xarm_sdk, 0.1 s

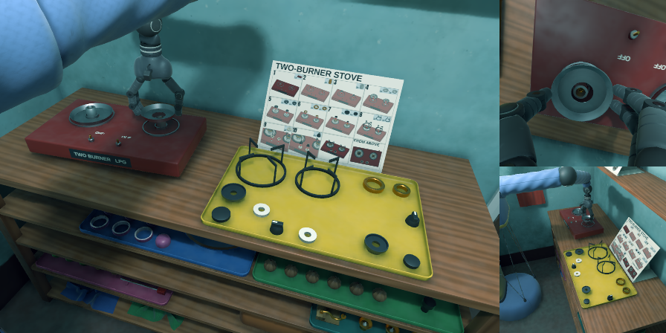R 835 14 144, -1 1 -100, -30 95 1, 105, tips 0 -66 177, 15 61 178, -15 62 178. Base. Camera 13 -562 677, 75 24 -61, 33 -94 5
arm.set_servo_cartesian([834.9, 13.6, 143.9, 179.2, -0.6, -162.6])
arm.set_gripper_position(585)
arm.move_thumb(0.0, -65.8, 176.7)
arm.move_index(15.2, 61.4, 178.0)
arm.move_middle(-15.2, 61.7, 178.1)
base.move(0.0, 0.0, 0.0)

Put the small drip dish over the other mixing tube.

arm.set_servo_cartesian([836.1, 16.6, 144.5, 179.2, -0.4, -162.6])
arm.set_gripper_position(501)
arm.move_thumb(0.0, -59.9, 176.4)
arm.move_index(15.2, 57.1, 178.1)
arm.move_middle(-15.2, 56.1, 178.6)
